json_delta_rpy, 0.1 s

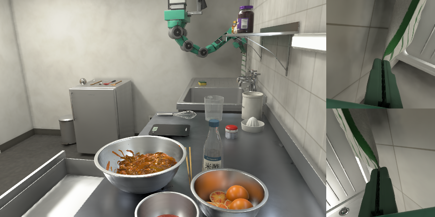R 655 8 1193, 50 -1 -87, 87 -1 50, 2. L 660 221 1192, 49 -1 -87, -87 2 -49, 2. Base. Camera 332 -2599 1360, -19 94 -27, 98 19 -3

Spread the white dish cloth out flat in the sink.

{"right": {"position": {"x": -7.1, "y": -0.6, "z": -5.0}, "rotation": {"roll": -0.1, "pitch": 0.3, "yaw": 0.0}, "grip": 0.01}, "left": {"position": {"x": -7.0, "y": 0.5, "z": -5.1}, "grip": 0.00}}
